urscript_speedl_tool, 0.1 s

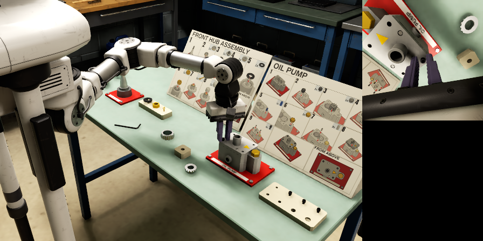R 139 622 949, 0 100 -1, -97 0 -26, 15. Base. Camera 717, 0 51 86, 100 -1 0

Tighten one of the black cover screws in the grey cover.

speedl(in_tool([0.006, -0.007, 0.002, 0.05, 0.00, -2.09]), a=5)
rq_move(219)
set_base([0.000, 0.000, 0.00])
